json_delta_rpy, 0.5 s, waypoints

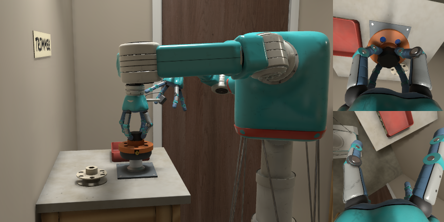R 433 -181 168, 29 32 -90, 72 -70 -1, 126, tips 0 -73 123, 96 0 108, 0 73 123, -97 0 108. L 428 167 119, 0 0 -100, -98 22 0, 40, tips 0 26 122, 26 0 122, 0 -27 122, -27 0 122. Base. Camera 19 1260 388, 27 -95 -16, -96 -27 0

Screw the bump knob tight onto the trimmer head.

{"right": {"position": {"x": -0.5, "y": 0.1, "z": 0.2}, "thumb": {"thumb_x": 0.0, "thumb_y": 0.7, "thumb_z": -0.3}, "index": {"index_x": -1.0, "index_y": 0.0, "index_z": 0.5}, "middle": {"middle_x": 0.0, "middle_y": -0.1, "middle_z": 0.1}, "ring": {"ring_x": -0.1, "ring_y": 0.0, "ring_z": 0.2}}, "left": {"position": {"x": -0.2, "y": 0.6, "z": 1.6}, "rotation": {"roll": 0.1, "pitch": 0.6, "yaw": -9.5}, "grip": 0.20, "thumb": {"thumb_x": 0.0, "thumb_y": -27.4, "thumb_z": -16.0}, "index": {"index_x": -37.2, "index_y": 0.0, "index_z": -24.9}, "middle": {"middle_x": 0.0, "middle_y": 39.9, "middle_z": -27.1}, "ring": {"ring_x": 38.5, "ring_y": 0.0, "ring_z": -26.1}}, "base": {"forward": 0.1, "left": 0.0, "turn_left": 0.0}}
